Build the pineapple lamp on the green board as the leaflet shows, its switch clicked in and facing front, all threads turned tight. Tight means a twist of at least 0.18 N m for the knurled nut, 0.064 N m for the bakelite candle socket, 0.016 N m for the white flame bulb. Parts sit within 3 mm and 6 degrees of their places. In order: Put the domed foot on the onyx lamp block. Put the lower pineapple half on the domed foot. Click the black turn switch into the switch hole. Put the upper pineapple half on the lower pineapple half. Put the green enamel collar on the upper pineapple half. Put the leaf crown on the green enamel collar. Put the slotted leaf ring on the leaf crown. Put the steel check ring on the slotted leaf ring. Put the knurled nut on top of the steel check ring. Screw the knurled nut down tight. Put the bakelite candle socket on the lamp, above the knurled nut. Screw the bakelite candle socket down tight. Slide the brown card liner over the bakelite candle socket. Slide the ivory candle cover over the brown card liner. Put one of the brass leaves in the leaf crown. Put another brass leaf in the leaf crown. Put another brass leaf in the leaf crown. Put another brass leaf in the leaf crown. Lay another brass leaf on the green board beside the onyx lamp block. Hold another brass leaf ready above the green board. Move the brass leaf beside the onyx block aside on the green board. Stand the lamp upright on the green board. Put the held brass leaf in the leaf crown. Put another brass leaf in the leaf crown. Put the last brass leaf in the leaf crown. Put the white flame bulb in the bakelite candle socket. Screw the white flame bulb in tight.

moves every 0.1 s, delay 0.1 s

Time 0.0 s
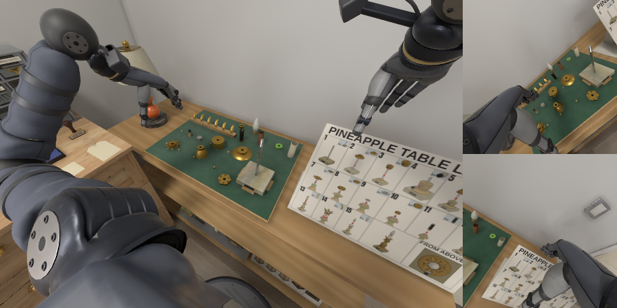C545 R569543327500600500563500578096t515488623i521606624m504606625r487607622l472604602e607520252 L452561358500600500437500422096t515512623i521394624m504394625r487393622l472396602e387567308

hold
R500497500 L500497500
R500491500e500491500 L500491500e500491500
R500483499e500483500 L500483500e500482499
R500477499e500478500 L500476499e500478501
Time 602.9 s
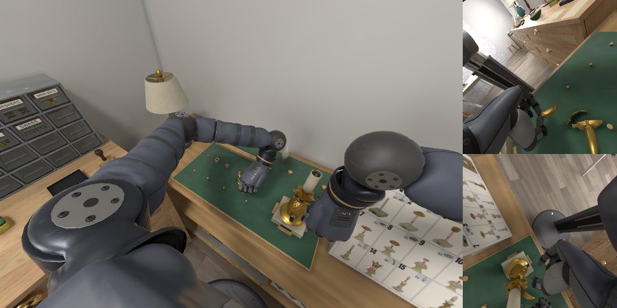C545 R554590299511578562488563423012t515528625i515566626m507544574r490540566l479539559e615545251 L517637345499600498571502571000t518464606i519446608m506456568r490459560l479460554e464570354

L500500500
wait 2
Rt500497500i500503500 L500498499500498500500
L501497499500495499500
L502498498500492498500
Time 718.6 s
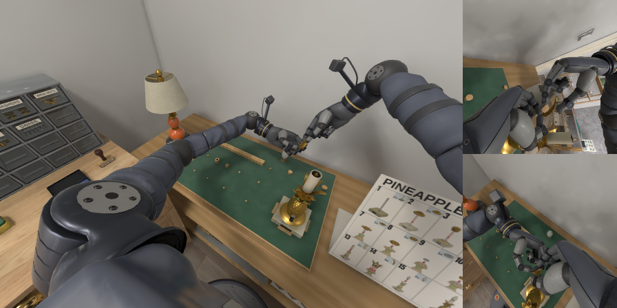C545 R562582355442571460514556581009t515530624i516565625m506543574r490540566l479539559e588544275 L558591351524491403409464481000t518463606i520447608m507456568r490459561l479460555e459590346

R500500500m500500499r500500499l500500499
Rt499499500i499499500m500500501r500500501l500500501
Rt500503500i500497500
Rt500504500i500496500
Rt500504500i500496500
Rt499504500i500496500
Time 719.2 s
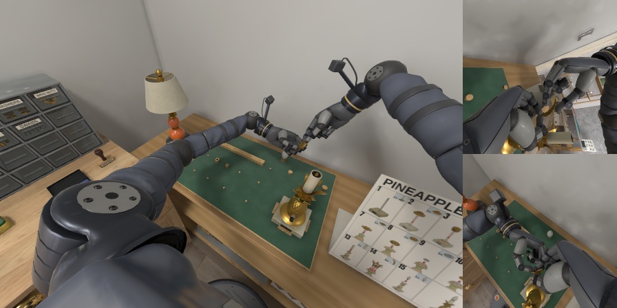C545 R562582355442571460514556581003t516534624i516562625m506543574r490540566l479539560e588544275 L558591351524491403409464481000t518463606i520447608m507456568r490459561l479460555e459590346

Ri500496500
Rt500504500i501495500
Rt500504500i500495500
Rt500504500i500495500
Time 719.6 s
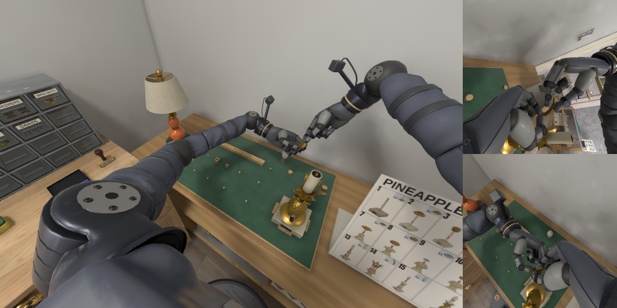C545 R562582355442571460514556581000t515538624i516557626m506543574r490540566l479539560e588544275 L558591351524491403409464481000t518463605i520447608m507456568r490459561l479460555e459590346

Rt500501500
Rt500501499i500498499m500500499r500500499l500500499
Rm500500498r500500498l500500498
Rt500502499
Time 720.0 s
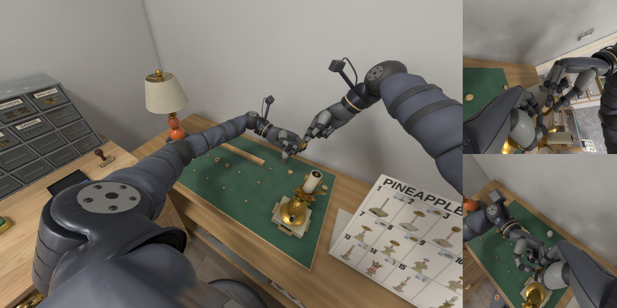C545 R562582355442571460514556581000t515538624i516555626m506543574r490540566l478539559e588544275 L558591351524491403409464481000t518463605i520447608m507456568r490459561l479460555e459590346

hold
Rm500500499r500501499
hold
Lt500499500
Li500501499
Lt500501500i500499500
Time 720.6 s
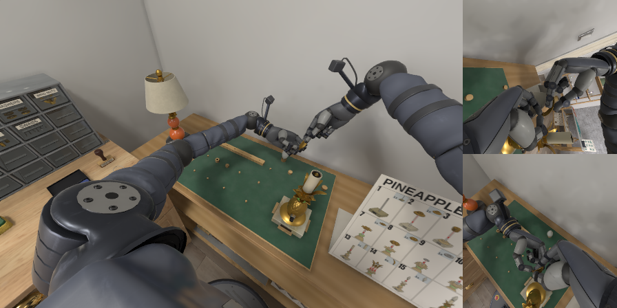C545 R562582355442571460514556581000t515538624i516555626m506543572r490541564l478539558e588544275 L558591351524491403409464481000t518463605i520447608m507456568r490459561l479460555e459590346

Lt500502500i500498500
Rt501502500l501500499 Lt500504501i500496500
Lt500505500i500495500
Lt500509501i499489500m500500503r500500502l500500502
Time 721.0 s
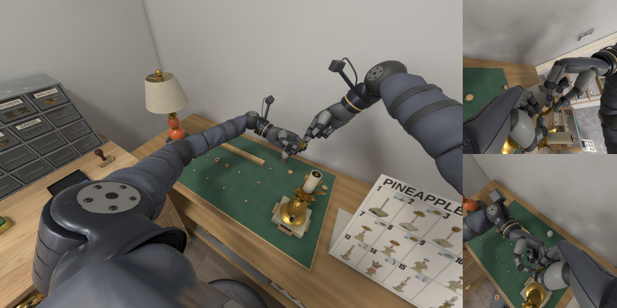C545 R562582355442571460514556581000t515538624i516555626m506543572r490541563l479539557e588544275 L558591351524491403409464481000t518465606i520444608m507456568r490459561l479460555e459590346

Lt500505501i498491500m500501504
Lt500503500m500501505r500500502
Lr500500502l500500502
Lr500500502
